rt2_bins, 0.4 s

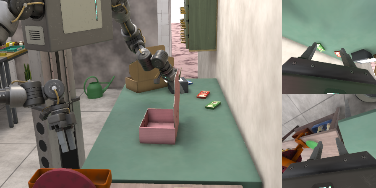R 315 -285 132, 39 -14 -91, -34 89 -29, 44. L 258 514 126, 19 48 -86, -90 43 4, 76. Base. Camera 1191 -956 654, -60 74 -30, 79 62 -4

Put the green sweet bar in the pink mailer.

0 128 128 128 128 128 128 154 167 179 121 116 128 173 78 128 128 128
